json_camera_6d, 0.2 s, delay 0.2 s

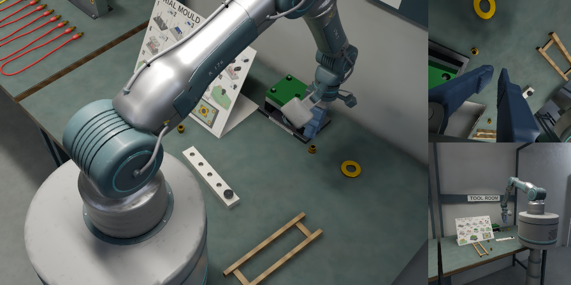R 265 -27 1299, -12 73 67, -51 54 -68, 14. Base. Camera 1156, 0 -62 -79
{"arm": {"position": [0.265, -0.027, 1.299], "rotation": [0.854, 0.417, -0.311, -0.507, 0.535, -0.676], "gripper": 0.014}, "base": [0.000, 0.000, 0.000]}

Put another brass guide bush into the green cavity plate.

{"arm": {"position": [0.276, -0.015, 1.341], "rotation": [0.748, 0.617, -0.244, -0.603, 0.478, -0.638], "gripper": 0.029}, "base": [0.000, 0.000, 0.000]}
